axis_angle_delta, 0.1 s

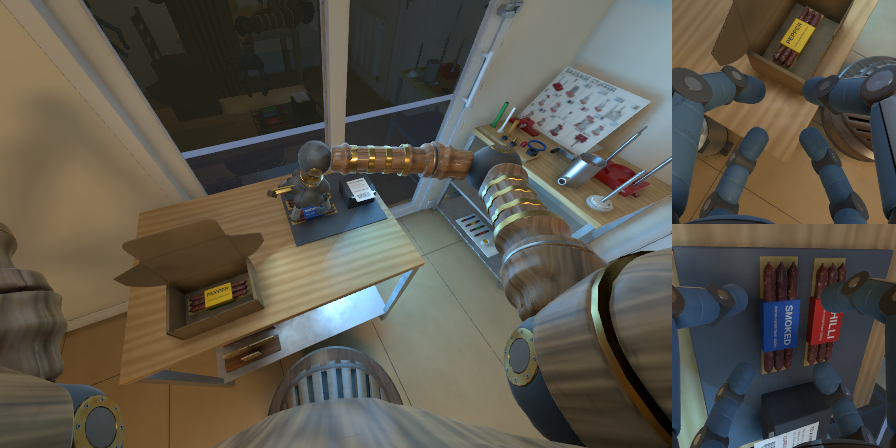R 660 32 135, 34 18 -92, 84 -50 21, 87, tips 0 -53 179, 54 0 179, 0 54 179, -53 0 178. L 247 526 310, 50 -50 -71, -15 -85 50, 50, tips 0 35 179, 35 0 179, 0 -35 179, -34 0 178. Base. Camera 109 -7 756, 58 -8 -81, -13 -99 0

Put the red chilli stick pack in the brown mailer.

right position: 4.7 0.1 -1.7; rotation: -0.53 0.84 -0.12 4.0; gripper: 8.7; index: 0.0 0.0 0.0; middle: 0.0 0.0 0.0; ring: 0.0 0.0 0.0
left position: 0.0 0.0 0.0; gripper: 5.0; thumb: 0.0 0.0 0.0; index: 0.0 0.0 0.0; middle: 0.0 0.0 0.0; ring: 0.0 0.0 0.0
base: 0.0 0.0 0.0
